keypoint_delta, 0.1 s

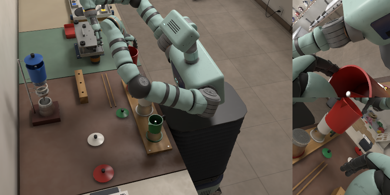R -211 919 1341, 0 100 0, 36 0 -93, 81, tips 13 -8 104, 18 86 105, 3 87 105. L -44 874 1177, 0 100 0, -62 0 -78, 81, tips 13 8 104, 17 -87 105, 3 -86 105. Base. Camera 1177, 3 70 71, 100 -4 0

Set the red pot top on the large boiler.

R500500500t500500500i500501500m500500500 L519496539499500520502499483t501475503i500516504m500511500 B500500500
